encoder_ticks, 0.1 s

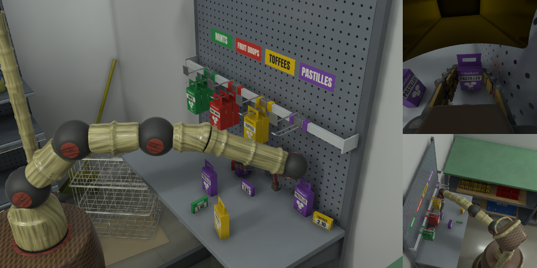R joints -4 46 33 33 56 101 -123, 694 275 75, -45 79 -42, 87 50 0, 57. Torso joints 16. Base. Camera 604 -994 924, -4 86 -51, 100 3 -4
2002,2575,2428,2428,2690,3203,652,57,16,0,0,2048

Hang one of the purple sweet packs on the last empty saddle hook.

2012,2573,2424,2427,2690,3213,652,55,16,0,0,2048
